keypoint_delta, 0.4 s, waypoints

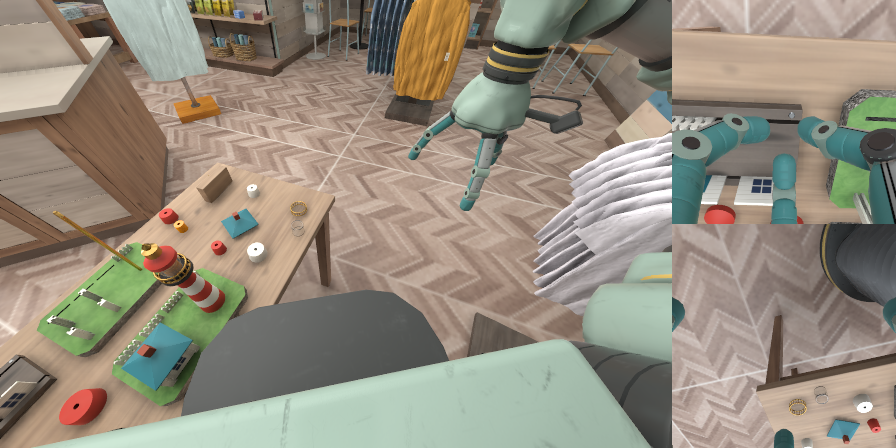R 217 256 325, 0 100 0, -92 0 -39, 142, tips 0 -82 147, 71 41 147, -71 41 147. L -740 501 63, 0 100 1, -19 -1 98, 24, tips 0 20 146, 17 -10 146, -18 -10 146. Base. Camera 1339, 0 79 62, 100 0 0

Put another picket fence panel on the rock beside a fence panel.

R500500500500500500500500500m500500500 L492505452486501490513501510t500500500i500500500m501501500 B500500500
